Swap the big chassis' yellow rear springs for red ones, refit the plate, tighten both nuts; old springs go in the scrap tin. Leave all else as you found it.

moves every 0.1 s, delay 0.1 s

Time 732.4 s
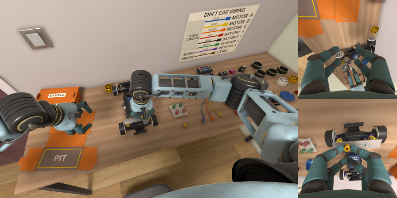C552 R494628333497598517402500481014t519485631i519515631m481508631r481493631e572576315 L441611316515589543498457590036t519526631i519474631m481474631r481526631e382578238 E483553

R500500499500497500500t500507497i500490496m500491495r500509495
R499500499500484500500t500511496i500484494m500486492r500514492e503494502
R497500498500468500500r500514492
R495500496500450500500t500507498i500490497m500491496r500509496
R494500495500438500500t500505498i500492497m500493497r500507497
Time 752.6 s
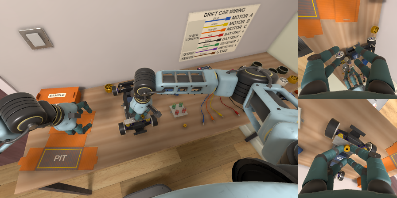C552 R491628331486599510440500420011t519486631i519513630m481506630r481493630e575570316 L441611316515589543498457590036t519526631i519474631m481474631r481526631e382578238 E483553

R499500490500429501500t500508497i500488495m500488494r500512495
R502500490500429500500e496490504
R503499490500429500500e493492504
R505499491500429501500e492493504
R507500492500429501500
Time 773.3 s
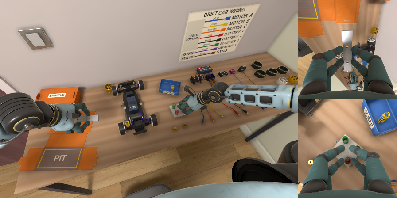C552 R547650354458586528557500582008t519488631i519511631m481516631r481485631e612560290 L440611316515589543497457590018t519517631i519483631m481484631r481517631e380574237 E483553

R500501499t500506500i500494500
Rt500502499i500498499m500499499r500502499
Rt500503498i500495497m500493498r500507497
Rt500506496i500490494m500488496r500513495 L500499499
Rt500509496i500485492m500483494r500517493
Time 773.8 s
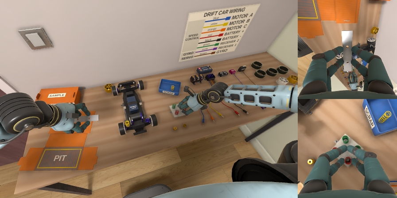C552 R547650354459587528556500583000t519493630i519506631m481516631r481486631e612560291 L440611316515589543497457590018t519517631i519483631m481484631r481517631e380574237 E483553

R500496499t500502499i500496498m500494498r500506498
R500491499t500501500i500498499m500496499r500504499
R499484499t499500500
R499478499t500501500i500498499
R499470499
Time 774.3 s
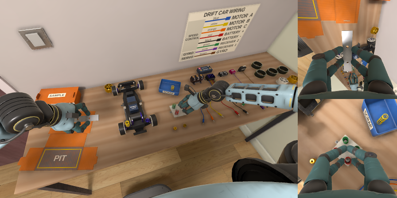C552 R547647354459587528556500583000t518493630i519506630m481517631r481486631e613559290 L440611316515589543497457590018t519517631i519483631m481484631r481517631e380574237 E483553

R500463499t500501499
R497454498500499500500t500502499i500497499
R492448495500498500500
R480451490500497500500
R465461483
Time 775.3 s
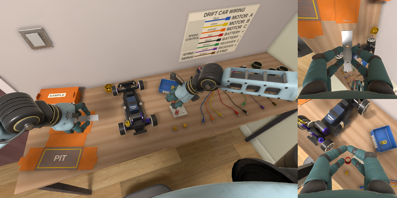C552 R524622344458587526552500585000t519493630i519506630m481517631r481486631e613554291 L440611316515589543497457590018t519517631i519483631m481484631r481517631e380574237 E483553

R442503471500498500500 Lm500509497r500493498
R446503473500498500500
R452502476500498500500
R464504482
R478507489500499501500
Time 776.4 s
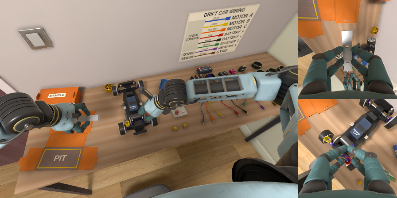C552 R497626332456587525549500587000t519493630i519506630m481517631r481486631e596562308 L440611316515589543497457590018t519517631i519483631m481484631r481518631e380574237 E483553

R500502499
R501504499
R501507499
R501509499
R500510499500500499500
R500511499
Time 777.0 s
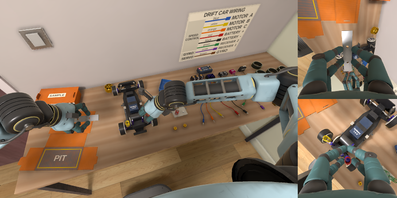C552 R497628332456587525549500587000t519493630i519506630m481517631r481486631e595563308 L440611316515589543497457590018t519517631i519483631m481484631r481518631e380574237 E483553

R500510499
R500509498e497500502
R500506498
hold
R501501499
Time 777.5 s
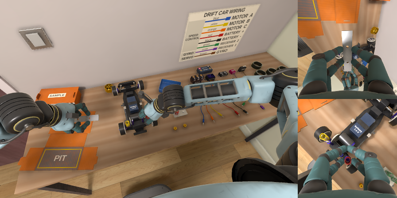C552 R497632332457587524549500587000t519493630i519506630m481517631r481486631e594564308 L440611316515589543497457590018t519517631i519483631m481484631r481518631e380574237 E483553

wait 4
Rt500500499i500499499m500496499r500504499
Rt500494500i500506500m500500499r500499499
Rt500487501i500513501m500504500r500493500
R500499499t500486501i500515501m500506500r500492500
R500495499r500492501
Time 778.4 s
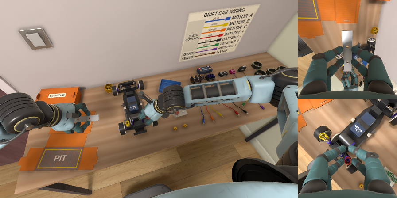C552 R497633332457587524549500587008t519487630i519511630m481518631r481484631e594564308 L440611316515589543497457590018t519517631i519483631m481484631r481518631e380574237 E483553

R500488499r500496500
R500481499
R498476498500499500500
R492477496500497500500
R482480494500494500500
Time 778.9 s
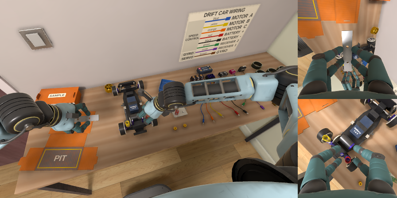C552 R497627331457587524549500587029t519477631i519522631m481523631r481478631e595563308 L440611316515589543497457590018t519517631i519483631m481484631r481518631e380574237 E483553

R467488489500489500500
R454494486500485501500
R449499484500483501500
R452501484500484501500
R467506488500489501500
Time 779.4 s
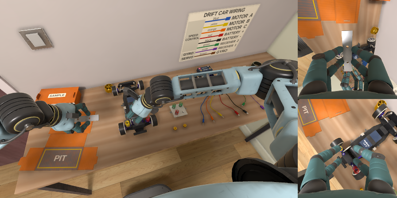C552 R483622328454587517535500594029t519477631i519522631m481523631r481477631e584563315 L440611316515589543497457590018t519517631i519483631m481484631r481518631e380574237 E483553

R483509493501494501500
R496509497
hold
hold
R501500499
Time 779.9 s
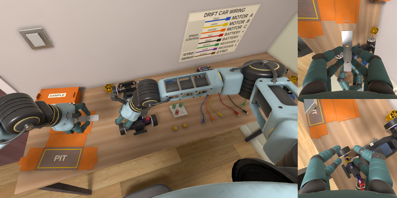C552 R474625325452587513525500597029t519477631i519522631m481523631r481477631e576565317 L440611316515589543497457590018t519517631i519483631m481484631r481518631e380574237 E483553

hold
hold
R501503499
R501507499t500505500i500495500m500495500r500505500
R501512499
R501515499t500505500i500495500m500495500r500505500
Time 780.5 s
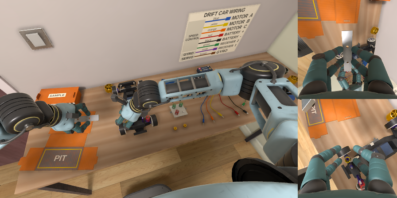C552 R474627325451586513525500597024t519480631i519520631m481521631r481480631e577566317 L440611316515589543497457590018t519517631i519483631m481484631r481518631e380574237 E483553

R501515499t500505500i500495500m500495500r500505500
R500512499t500505500i500495500m500495500r500505500
R500507499t500505500i500495500m500495500r500505500
Rt500505500i500495500m500501500r500499500
R501502500t500505500i500495500m500501500r500499500
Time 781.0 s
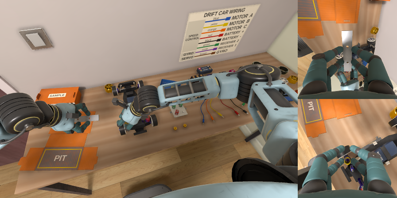C552 R474632325451586513525500597009t519487631i519513631m481516631r481485631e576568317 L440611316515589543497457590018t519517631i519483631m481484631r481518631e380574237 E483553

Rt500505500i500495500
Rt500505500i500495500
Rt500505500i500495500
Rt500502499i500496498m500494498r500506498
Rt500504497i500491495m500489496r500511496
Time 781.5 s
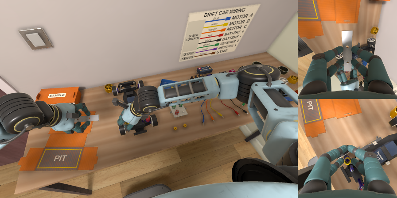C552 R474632325452587513525500597000t519494631i519507632m481516631r481484631e576568316 L440611316515589543497457590018t519517631i519483631m481484631r481518631e380574237 E483553

Rt500501498i500496497m500495498r500505498
Rt500501499
R502500499
hold
Ri500497499
hold
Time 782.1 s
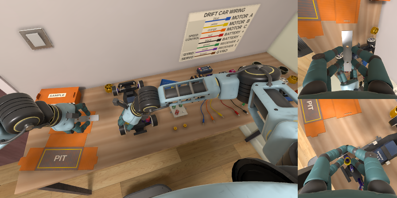C552 R475632325451586513525500597000t519493630i519507630m481515631r481485631e576568316 L440611316515589543497457590018t519517631i519483631m481484631r481518631e380574237 E483553

hold
R500494499
R501488500e499490503
R501479501e501488503
R503475503500501500500e503485503
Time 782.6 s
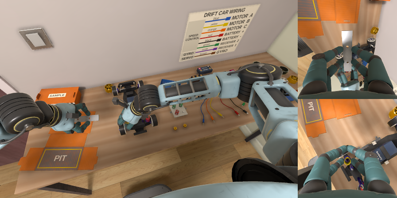C552 R475630325451586513525500597000t519493630i519507630m481515631r481485631e576567317 L440611316515589543497457590018t519517631i519483631m481484631r481518631e380574237 E483553

R509478511500504500500e509489500
R517484522500507500500
R527491535500512500500
R535495544500515500500
R539498550500518500500
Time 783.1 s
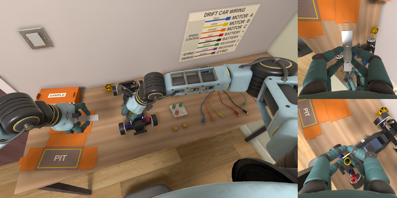C552 R481623333453586517534500594000t519493630i519507630m481515631r481485631e581562316 L440611316516589543497457590018t519517631i519483631m481484631r481518631e380574237 E483553

R541499552500518500500
R540499553500519500500
R540499553500519500500
R540499553500519500500
R541499553501518499500
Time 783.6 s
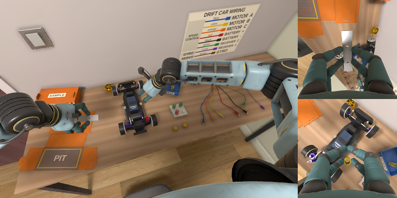C552 R498622356459587529558501581000t519493630i519507630m481515631r481485631e590561312 L440611316515589543497457590018t519517631i519483631m481484631r481518631e380574237 E483553

R541499552501518499500
R541498552501519499500e501496500
R541499552500519500500e498496502
R541499552501519500500
R540500552501519500500
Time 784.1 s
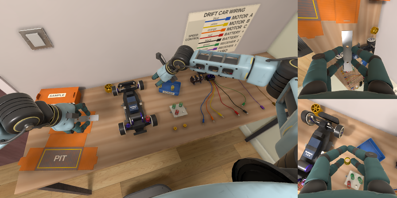C552 R516622379469587538578501563000t519493630i519507630m481515631r481485631e593559310 L440611316515589543497457590018t519517631i519483631m481484631r481518631e380574237 E483553

R539504551501520500500
R537516548501522499500
R533528542501523499500
R524538529501522499500
R514542517501519500500
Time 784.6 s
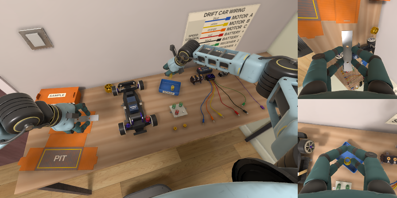C552 R533628399482587546593501536000t519493630i519507630m481515631r481485631e588561313 L440611316515589543497457590018t519517631i519483631m481484631r481518631e380574237 E483553

R506536506501514500500
R502526501501509500500
R500514498
hold
hold
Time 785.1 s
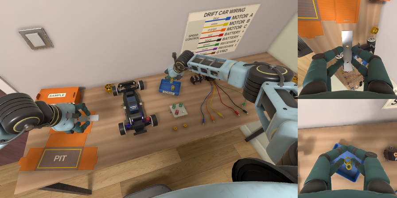C552 R536641403490587549598501520000t519493630i519507630m481515631r481485631e581567315 L440611316515589543497457590018t519517631i519483631m481484631r481518631e380574237 E483553

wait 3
R499499499
hold
R499499499
hold
hold
R500505498
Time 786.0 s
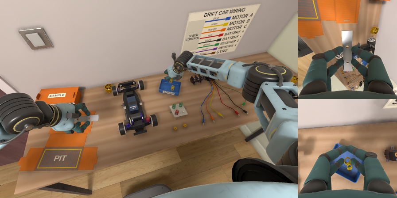C552 R536641403490587549598500520000t519493630i519507630m481515631r481485631e581567315 L440611316515589543497457590018t519517631i519483631m481484631r481518631e380574237 E483553

R500511498
R501518498
R501521499
R501521499
R500518498500500499500
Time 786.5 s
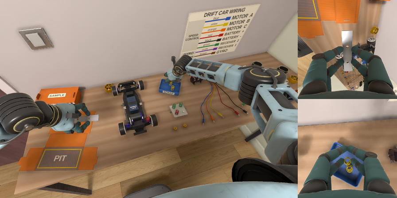C552 R536647403490587549598501520000t519493630i519507630m481515631r481485631e579570315 L440611316515589543497457590018t519517631i519483631m481484631r481518631e380574237 E483553

R500511498t500497500i500502499m500498499r500502499
R500505498t500490501i500510501m500503500r500496500
Rt500485501i500515501m500507501r500493501
Ri500513501m500507501r500493501
Lt500496499r500492497
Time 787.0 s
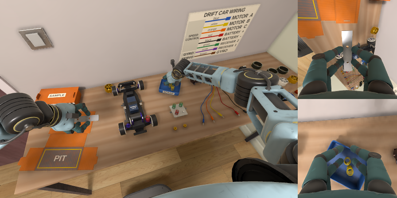C552 R536651402490587549598500520019t519482631i519517631m481519631r481481631e577572315 L440611316515589543497457590018t519517631i519483631m481484631r481518631e380574237 E483553

Rm500502500r500498500
hold
R500498499
R500493499
R500488499
R501481498
